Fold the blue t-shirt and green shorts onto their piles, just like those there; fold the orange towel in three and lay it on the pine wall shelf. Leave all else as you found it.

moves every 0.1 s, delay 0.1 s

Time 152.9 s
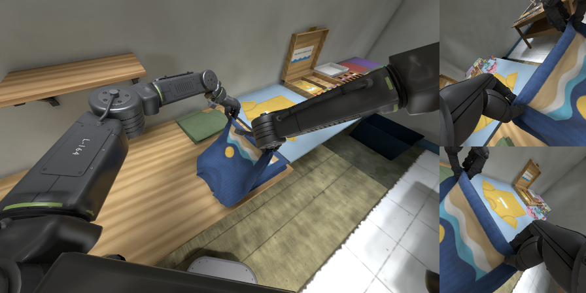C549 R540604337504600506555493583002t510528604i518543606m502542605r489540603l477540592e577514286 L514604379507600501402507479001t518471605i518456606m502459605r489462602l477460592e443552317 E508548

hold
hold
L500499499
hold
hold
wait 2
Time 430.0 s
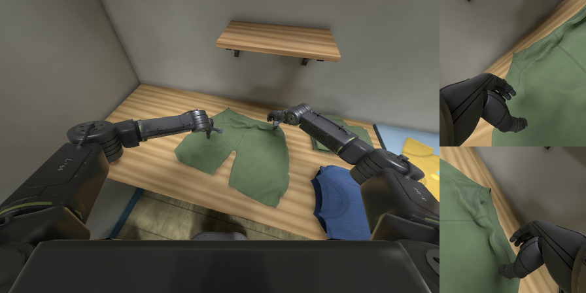C556 R566643381498600508479491597046t513510605i517569605m503569605r489569602l476571592e599586286 L487643366500600500486500401046t513490604i518432605m503431606r490431602l477430592e422578303 E500555

B513452583
B513453581
B513455578
B512457574
B511459569
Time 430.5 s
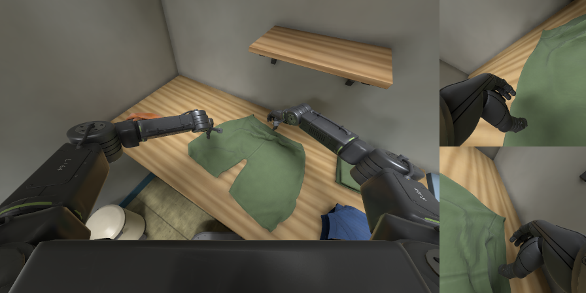C556 R566643381498600508479491597046t513510605i517569605m503569605r489569602l476571592e599586286 L487643366500600500486500401046t513490604i518432605m503431606r490431602l477430592e421578303 E500555

B509463562
B508467555
B507472548
B506477539
B504483530
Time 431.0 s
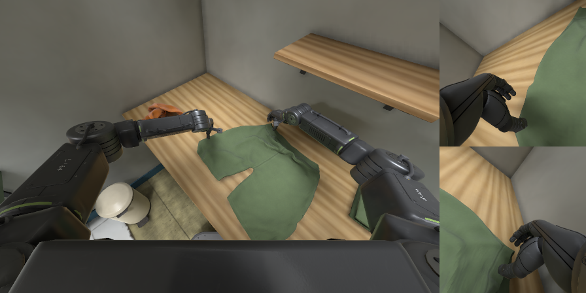C556 R566643381498600508479491597046t513510605i517569605m503569605r489569602l476571592e599586286 L487643366500600500486500401046t513490604i518432605m503431606r490431602l477430592e421578303 E500555

B503488520
B501494511
hold
hold
hold
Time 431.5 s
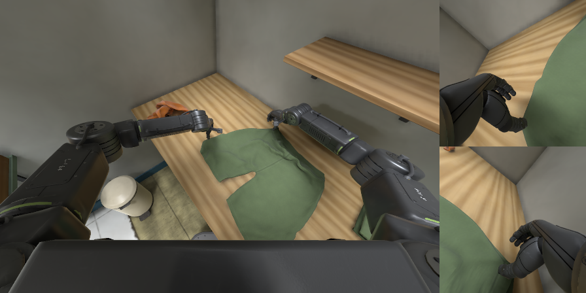C556 R566643380498600508479491597046t513510605i517569605m503569605r489569602l476571592e599586285 L487643366500600500486500401046t513490604i518432605m503431606r490431602l477430592e421578302 E500555

hold
R500500500 L500500500
R500502504499501500500 L500503502500499500500
R500506509498502500500 L499508504500497500500
R499510514498503499500 L499512507500496500500
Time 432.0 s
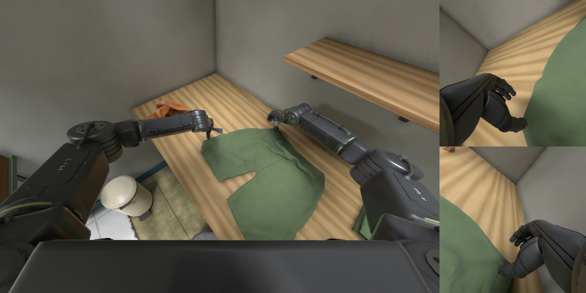C556 R566643381498600508479492597046t513510605i517569605m503569605r489569602l476571592e599586286 L487643366500600500486500401046t513490604i518432605m503431606r490431602l477430592e422578303 E500555

R499513517497503499500 L499515508500495500500
R500516517497504499500 L499518508500495500500
R500518515496504499500 L499520507500494500500
R500519511496505499500 L500520505500494500500
R499519507496504499500 L499520503501494500500
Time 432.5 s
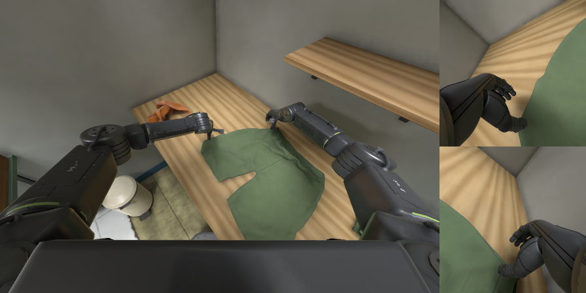C556 R567649388499600503484497599046t513510605i517569605m503569605r489569602l476571592e589587293 L487650370500600500493500400046t513490604i518432605m503431606r490431602l477430592e427582303 E500555

R499520503498503499500 L499520501
R499519500499502499500 L499519500
R499518499 L500517499
R499516498 L500514499500500500500
R500511498 L499510498
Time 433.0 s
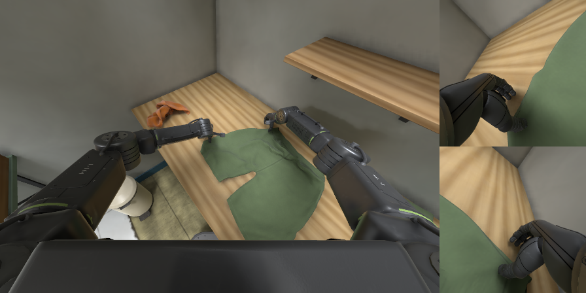C556 R567658390500600500488500599046t513510605i517569605m503569605r489569602l477571592e579589297 L487658371500600500498500400046t513490604i518432605m503431606r490431602l477430592e431587302 E500555

hold
hold
Rt500499500
hold
Lt500502501
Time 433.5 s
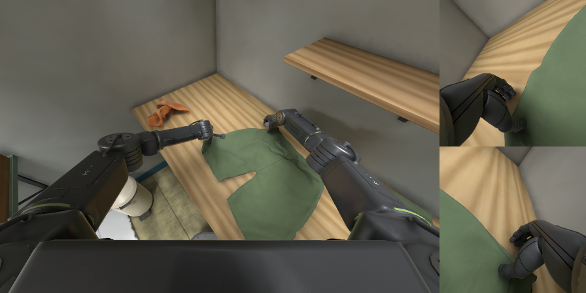C556 R567660391500600500488500599045t513511604i517569605m503569605r489569602l476571592e575590299 L487660371500600500498500400045t512489604i518432605m503431606r490431602l477430592e433588302 E500555

R500502498t500505500i500495500m500495500r500495500l500496500 Lt500495501i500505500m500506500r500505500l500504500
R500502497 L500503498
R500502495i500495500m500495500r500495500 L500503497t500495500i500505500m500506500r500505500l500504500
R500502495i500495500m500495500r500495500l500497500 L499504496t501495500i500505500m500506500r500505500l500504500
R500502495t500504500i500495500m500495500r500495500l500497500 L499504496i500505500m500506500r500505500l500504500
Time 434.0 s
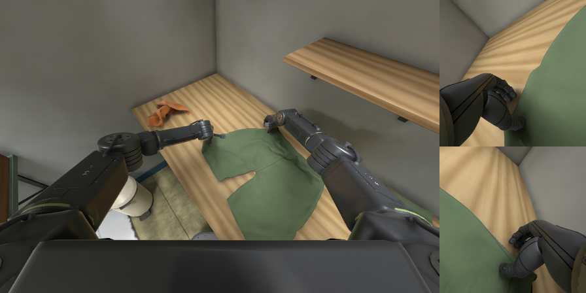C556 R567660390500600499488501599038t512514604i517564605m503564605r489563602l477567592e576590298 L487660371500600500498500400037t512487605i518437605m503438606r490436602l477434592e432588302 E500555

R500502495t500504500i500495500m500495500r500496500l500497500 L499504496t501495500i500505500m500506500r500505500l500504500
Ri500496500m500495500r500496500l500497500 L499504496t501495500i500505500m500506500r500505500l500504500
R500502495t500504500i500496500m500495500r500496500l500497500 L499503496t501495500i500505500m500506500r500504500l500504500e499499500
R500502495i500496500m500495500r500496500l500496500 L499503496t501495500i500505500m500506500r500505500l500504500
R500502495t500503500i500495500m500495500r500496500l500496500 L499503496t501496500i500505500m500506499r500504500l500505500
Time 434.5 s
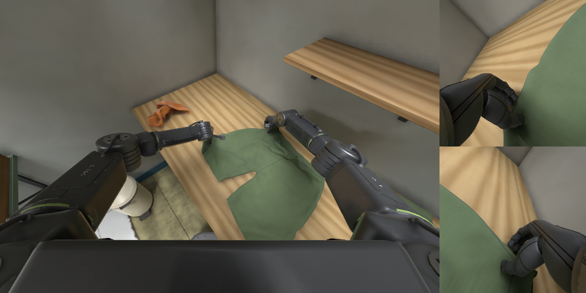C556 R567660389500600500488500599025t512519604i517556605m503556605r489556602l476562592e579590297 L487660370500600500498500400023t512481604i518445605m503447606r490444602l477440592e431588302 E500555

R501502495t501503501i500495500m500495500r500496500l500496500 L499504496t501495500i500505500m500506499r500504500l500505500
R501502495i500495500m500495500r500496500l501495500 L499504495t501495500i500505500m500506500r500505500l500506500
R501502495t500503501i500495500m500495500r500496500l501494500 L499504495t501495500i500506500m500505500l500506500
R500502495t500504500i500495500m500495500r500496500l500494500 L499504495t501495500i500506500m500505500r500505500l500506500
R500502495t500504500i500495500m500495500r500496500l500494500 L499504496t501495500i500506499m501506499r500505500l500506500
